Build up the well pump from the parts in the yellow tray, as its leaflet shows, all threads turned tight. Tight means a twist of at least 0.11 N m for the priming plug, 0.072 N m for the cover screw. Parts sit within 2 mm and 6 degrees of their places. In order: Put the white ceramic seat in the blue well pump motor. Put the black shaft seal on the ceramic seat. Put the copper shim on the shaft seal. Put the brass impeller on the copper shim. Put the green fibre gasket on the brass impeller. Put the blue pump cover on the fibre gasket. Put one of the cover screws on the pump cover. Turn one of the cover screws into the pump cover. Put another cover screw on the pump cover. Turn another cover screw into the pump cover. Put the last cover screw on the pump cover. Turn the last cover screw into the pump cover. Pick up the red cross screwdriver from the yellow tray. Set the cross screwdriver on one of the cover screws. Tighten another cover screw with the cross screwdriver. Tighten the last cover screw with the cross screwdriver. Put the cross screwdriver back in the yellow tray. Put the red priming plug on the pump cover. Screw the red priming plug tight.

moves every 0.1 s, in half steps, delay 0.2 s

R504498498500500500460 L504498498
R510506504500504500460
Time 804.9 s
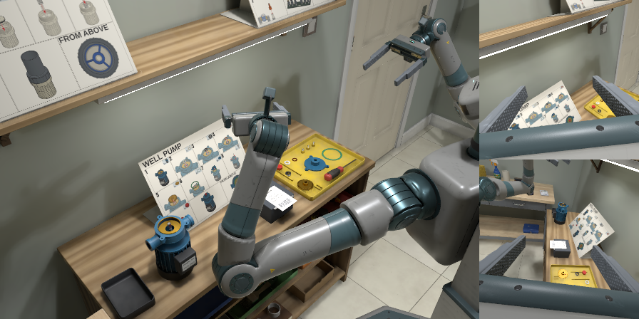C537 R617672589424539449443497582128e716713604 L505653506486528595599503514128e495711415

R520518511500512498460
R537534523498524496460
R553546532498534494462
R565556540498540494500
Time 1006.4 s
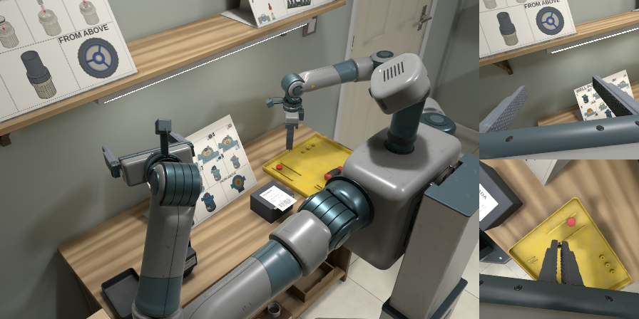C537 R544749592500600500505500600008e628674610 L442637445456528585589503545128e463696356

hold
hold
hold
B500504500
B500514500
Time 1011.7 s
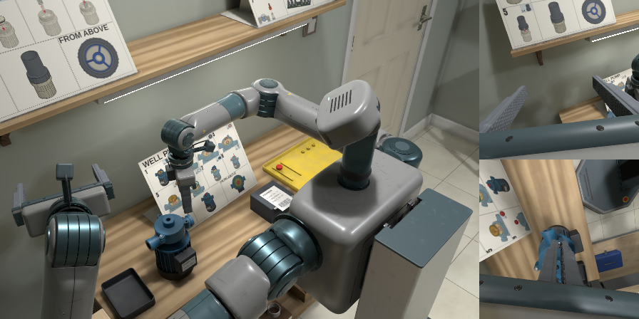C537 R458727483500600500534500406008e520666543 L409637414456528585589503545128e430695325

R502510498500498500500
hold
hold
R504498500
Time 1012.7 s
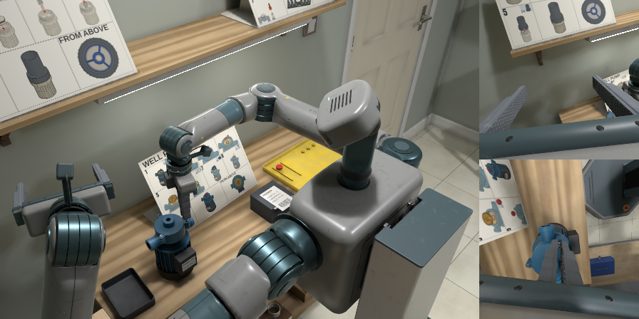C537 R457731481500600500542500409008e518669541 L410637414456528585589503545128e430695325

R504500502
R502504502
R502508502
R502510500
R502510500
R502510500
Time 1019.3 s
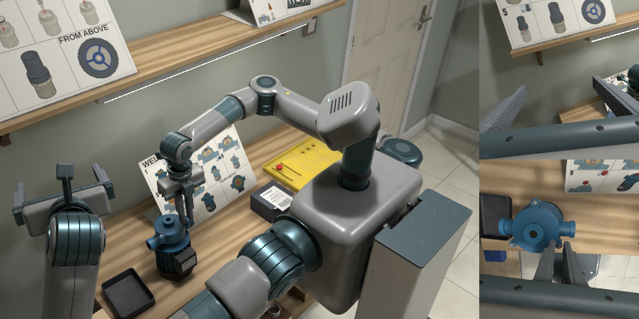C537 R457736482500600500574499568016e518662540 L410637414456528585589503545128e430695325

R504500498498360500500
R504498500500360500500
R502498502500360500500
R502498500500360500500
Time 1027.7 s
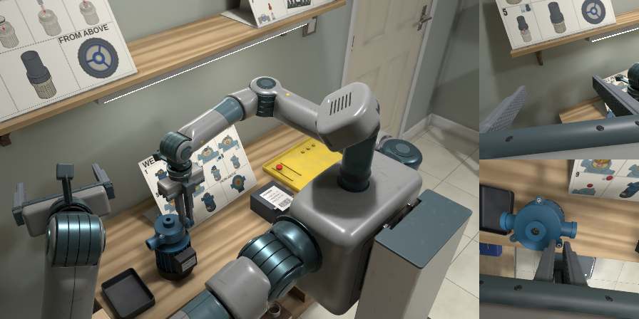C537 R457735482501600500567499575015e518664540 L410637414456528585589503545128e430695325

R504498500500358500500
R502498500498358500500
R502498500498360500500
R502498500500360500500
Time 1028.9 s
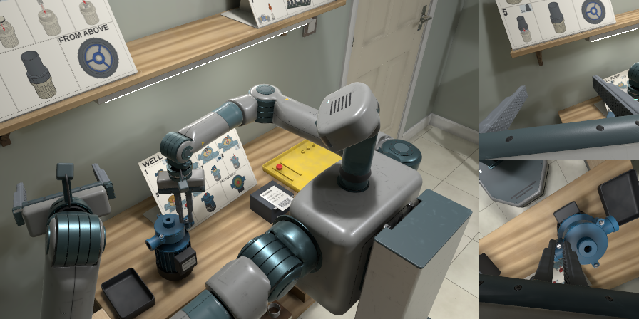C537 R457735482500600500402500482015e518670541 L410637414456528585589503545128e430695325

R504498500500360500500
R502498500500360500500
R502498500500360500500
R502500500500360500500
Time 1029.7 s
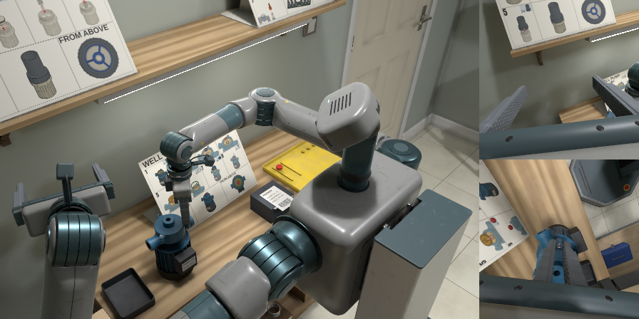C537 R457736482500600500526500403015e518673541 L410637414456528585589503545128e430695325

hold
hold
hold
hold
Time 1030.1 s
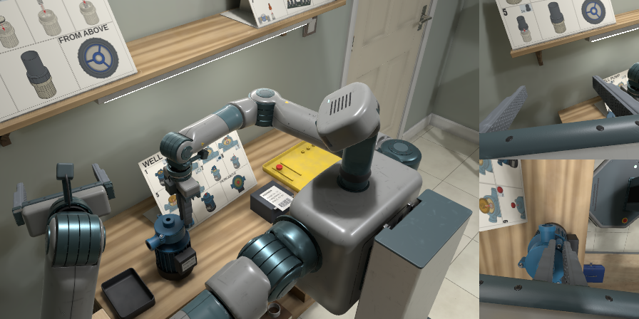C537 R457736482500600500558499419015e518673541 L410637414456528585589503545128e430695325

hold
hold
R502500500
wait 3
R504498500500500500485
hold
hold
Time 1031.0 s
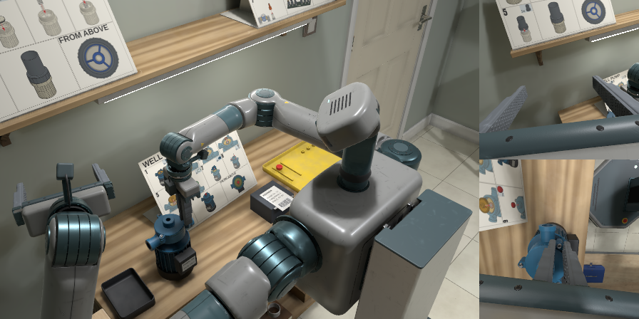C537 R457736482500600500558500419015e518673541 L410637414456528585589503545128e430695325

hold
R504500500500502500500
R504500500500536500500
R504500500500582500500
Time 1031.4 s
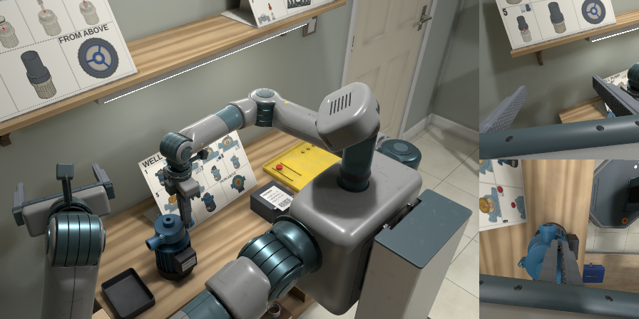C537 R457736482500600500558500419008e518673541 L410637414456528585589503545128e430695325

R504500500500618500500
R504500500500634500500
R504500500500638500500
R504500500500640500500
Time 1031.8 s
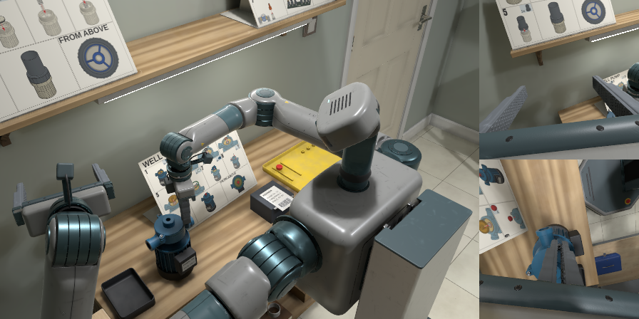C537 R457736482500600500525500403008e518673541 L410637414456528585589503545128e430695325

R504500500500640500500
R504500500500640500500
R504500498500640500500
R504500498500640500500
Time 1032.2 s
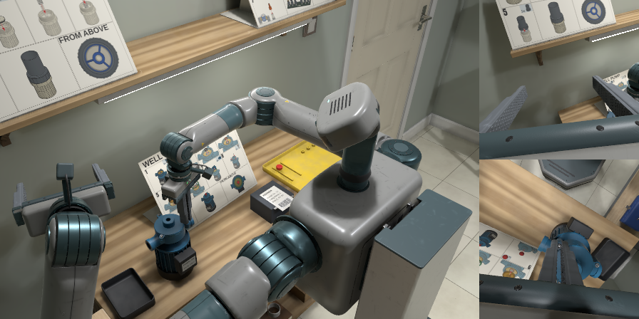C537 R457736482500600500446500416008e518672541 L410637414456528585589503545128e430695325

R504500498500640500500
R504500498500640500500
R504500498500642500500e498486496
R504498498500642500500
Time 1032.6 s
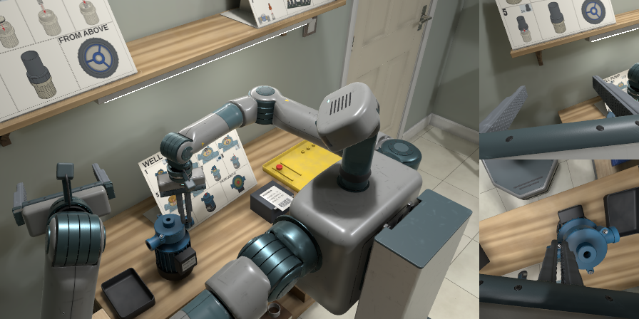C537 R457736482500600500402500482008e518671541 L410637415456528585589503545128e430695325

R504498498500640500500
R502500498500640500500
R502500498500640502500
R502498498500640502500
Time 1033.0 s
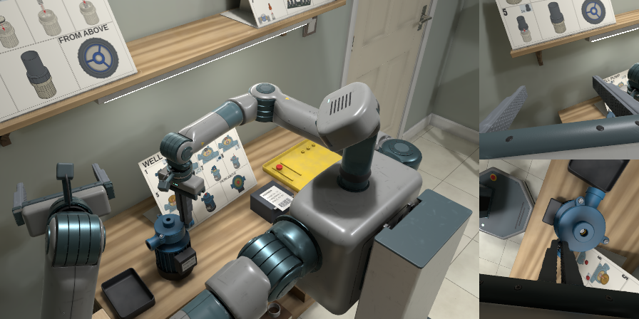C537 R457736482500600500421500561008e518668541 L410637414456528585589503545128e430695325

R502498500500640502500
R502498500500640500500
R502498500500642500500
R502498500500642500500
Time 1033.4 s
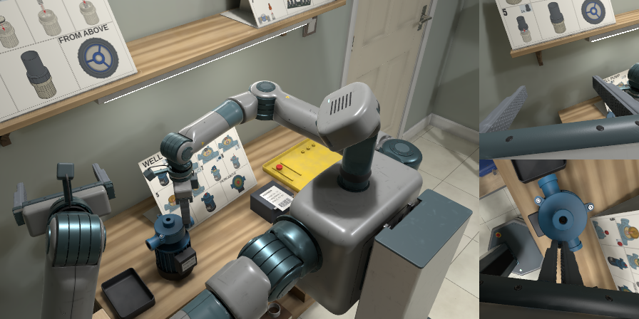C537 R457736482500600500490500600008e518667541 L410637414456528585589503545128e430695325

R502498500500640502500
R502498500500640502500
R502498500500640500500
R502498500500640500500
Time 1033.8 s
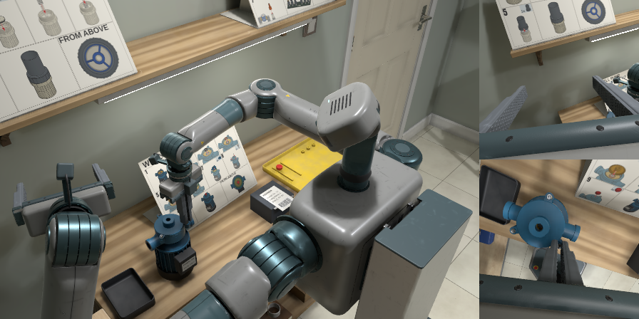C537 R457736482500600500567500574008e518665541 L410637414456528585589503545128e430695325

R502498500500640500500
R504498500500638500500
R504498500500604500500
R504498500502560500500
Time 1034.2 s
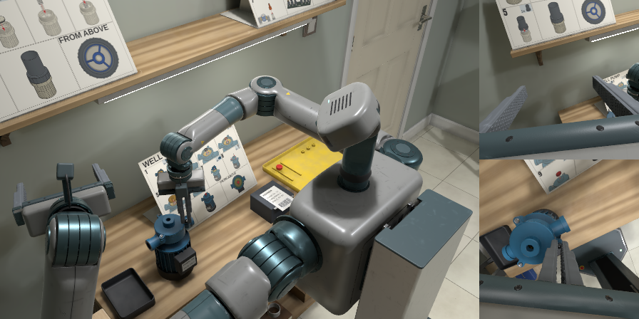C537 R457736482500600500600500501008e519662540 L410637414456528585589503545128e430695325

hold
hold
hold
hold
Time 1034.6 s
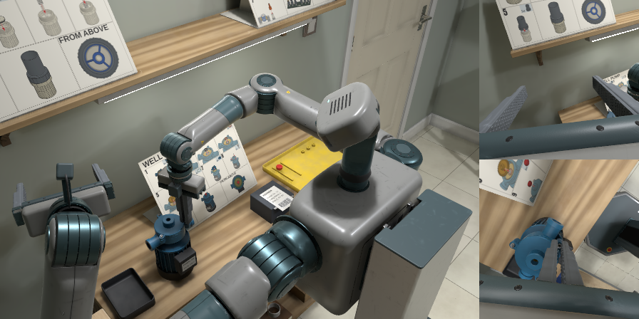C537 R457736482500600500590500457008e519661540 L409637414456528585589503545128e430695325

R504498500500500500510
R504498500500500500508
hold
hold
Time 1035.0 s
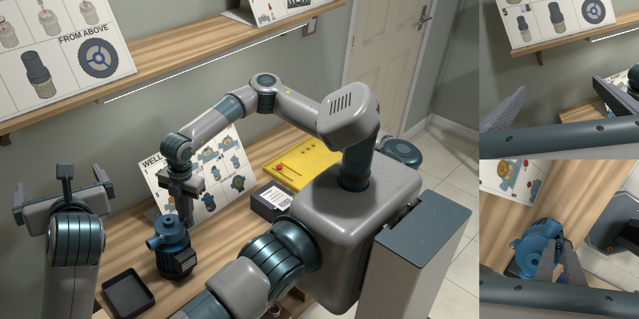C537 R457736482500600500590500456018e518660540 L410637414456528585589503545128e430695325

R502498500500482500500
R502496500500440500500
R502496500500398500500
R504496500500372500500
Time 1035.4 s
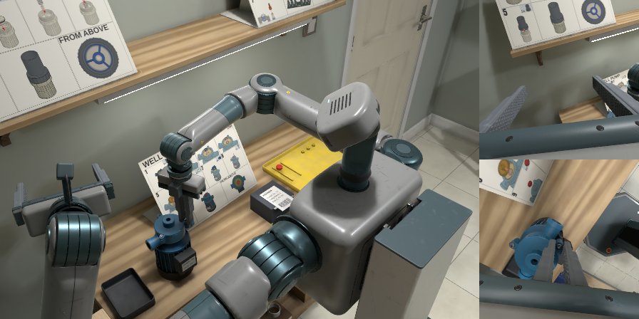C537 R457736482500600500592500461016e518661540 L410637414456528585589503545128e430695325

R504498500500364500500
R502498500500360500500
R502498500500360500500
R502498500500360500500
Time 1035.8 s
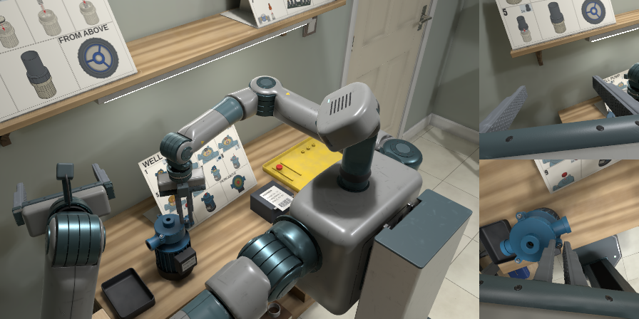C537 R457736482500600500595500532016e518663540 L410637414456528585589503545128e430695325

R504498500500360500500
R504498500500358500500
R504498500500358500500
R502498500500360500500
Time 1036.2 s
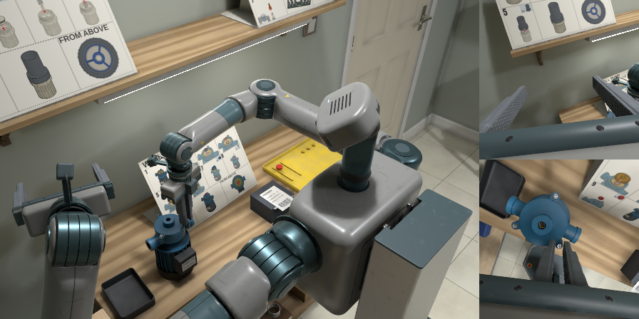C537 R457736482500600500541500591016e518665540 L410637414456528585589503545128e430695325

R502498500500360500500
R502498500500360500500
R504498500500360500500
R504498500500360500500
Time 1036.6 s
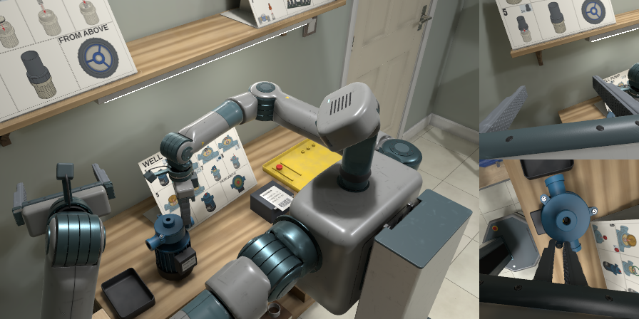C537 R457736482500600500460500592016e518667541 L410637414456528585589503545128e430695325

R504498500500360500500
R502498500500358500500
R502498500500358498500
R502498500500360498500
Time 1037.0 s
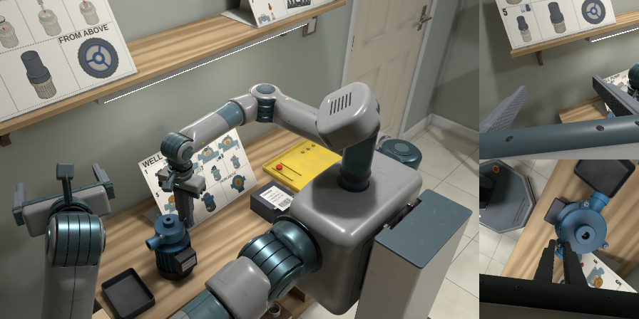C537 R457736482500600500406500533016e518669541 L410637414456528585589503545128e430695325

R504498500500360500500
R504498500500360500500
R504498500500360500500
R502498500500360500500
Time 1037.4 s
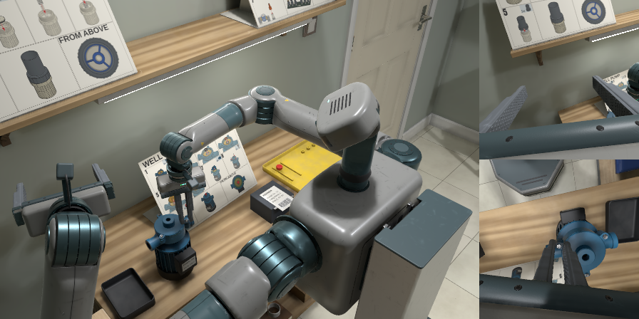C537 R457736482500600500412500452016e518671541 L410637414456528585589503545128e430695325

R502498500500358500500
R502498500500358500500
R504498500500360500500
R504500500500360500500
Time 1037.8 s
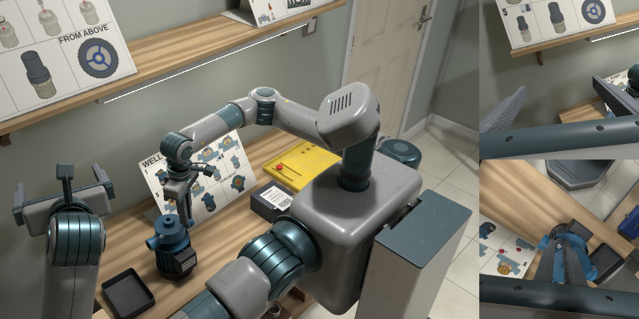C537 R457736482500600500476500403016e518672541 L410637414456528585589503545128e430695325

R504502500500376500500
R504502500500418500500
hold
hold
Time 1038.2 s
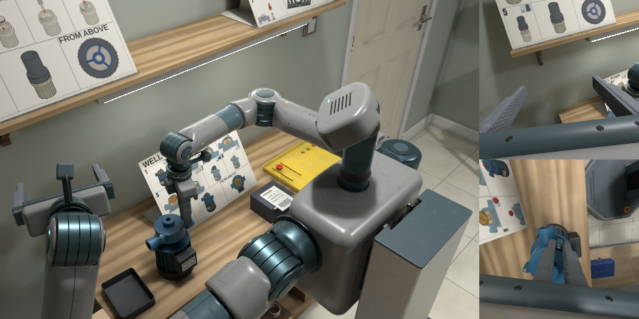C537 R457736482500600500550500414016e518673541 L410637414456528585589503545128e430695325

hold
hold
R502498500500500500485
hold
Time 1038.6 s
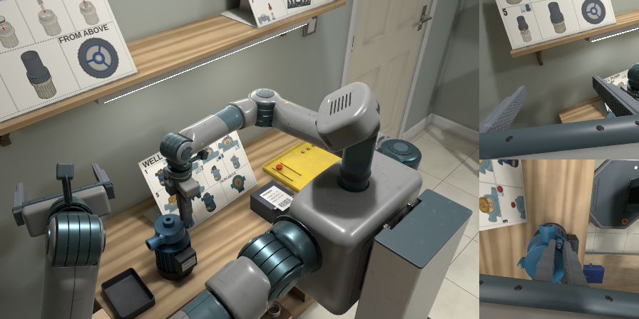C537 R457736482500600500559500419016e518673541 L410637414456528585589503545128e430695325

hold
hold
R504498500500504502500
R504498500500538502500
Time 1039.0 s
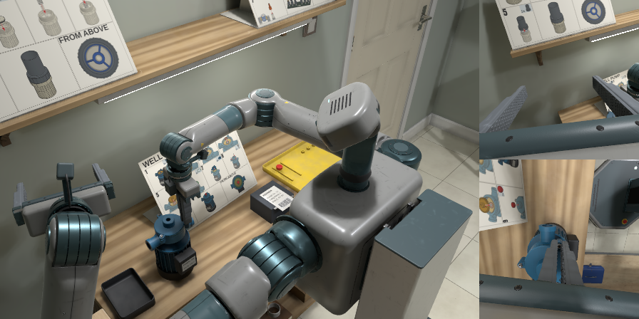C537 R457736482501600500559499419008e518673541 L410637414456528585589503545128e430695325

R504498500500582502500
R502498500500616500500
R502498500500634500500
R502498500500638500500
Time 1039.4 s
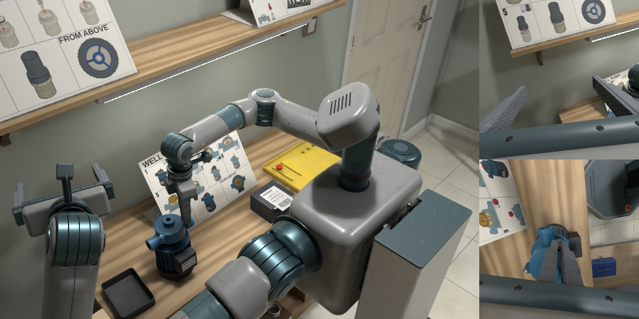C537 R457736482500600500534500406008e518673541 L410637414456528585589503545128e430695325

R502498500500640500500
R502498500500640500500
R502498500500640500500
R502498500500642502500
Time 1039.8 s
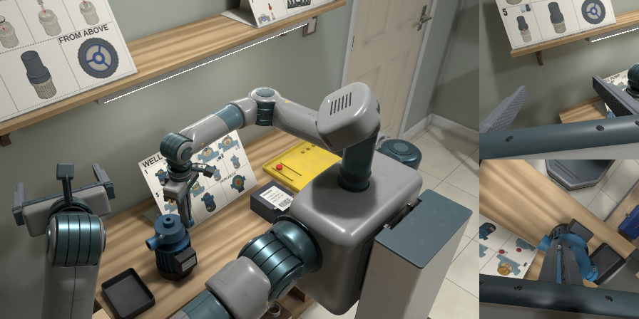C537 R457736482500600500456500410008e518672541 L410637414456528585589503545128e430695325

R502498500500642502500
R502498500500640502500
R504498500500640500500
R504498500500640500500
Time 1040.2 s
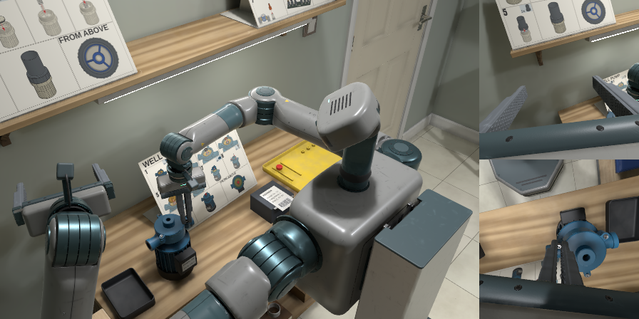C537 R457736482500600500404500472008e518671541 L410637414456528585589503545128e430695325

R504498500500642500500
R504498500500640500500
R504498500500640500500
R504498500500640500500
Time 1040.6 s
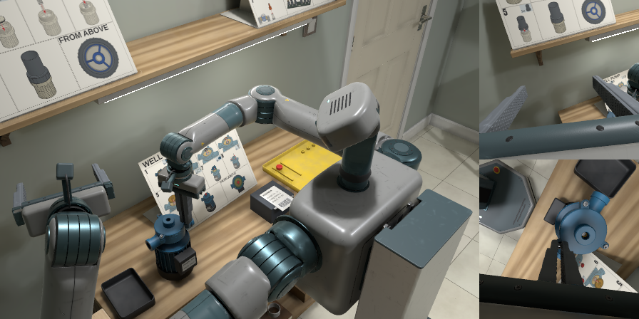C537 R457736482500600500415500552008e518670541 L409637414456528585589503545128e430695325

R504498500500642500500
R504498500502642500500
R504498500502640500500
R504498500502640500500
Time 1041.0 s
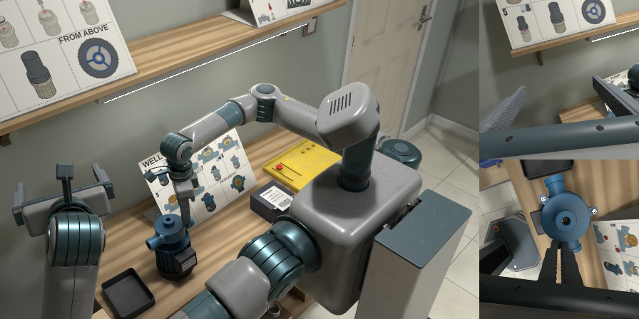C537 R457736482500600500481500598008e518669541 L410637414456528585589503545128e430695325

R504498500500640500500
R504498500500640500500
R504498500500640500500e498484496
R504498500500642500500
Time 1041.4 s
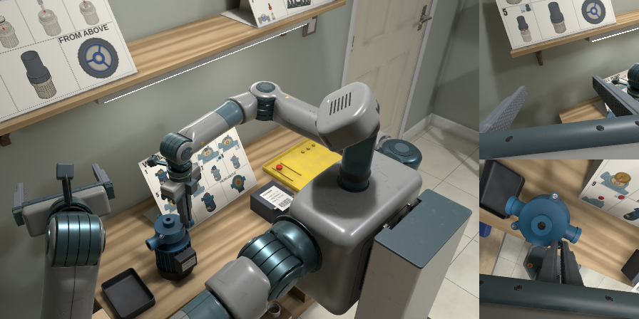C537 R457736482500600500559500581008e518667541 L410637414456528585589503545128e430695325

R504496498500642500500
R504496498500642500500
R504496498500638500500
R504496500500602500500
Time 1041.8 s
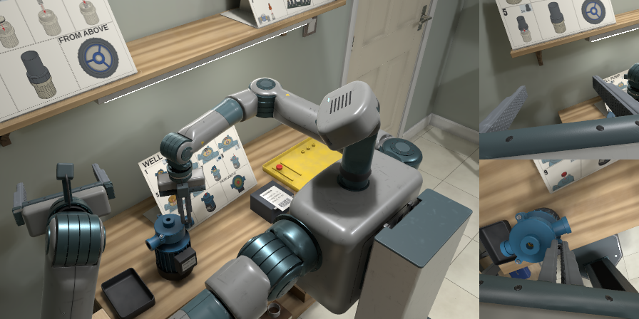C537 R457736482500600500599500511008e518665541 L410637414456528585589503545128e430695325

R504496500500558500500
hold
hold
hold
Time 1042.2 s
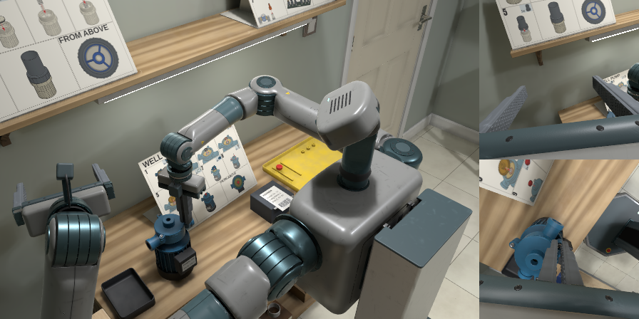C537 R457736482500600500591500458008e519663541 L410637414456528585589503545128e430695325

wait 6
R504494498500500500510
R504494498500500500508
hold
hold
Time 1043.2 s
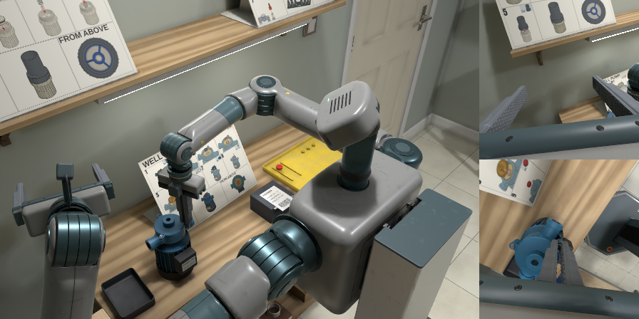C537 R457736482500600500590500456017e519662540 L410637414456528585589503545128e430695325

R502498502500484500500
R502498502500446500500
R502496500500408500500
R504496500500382500500
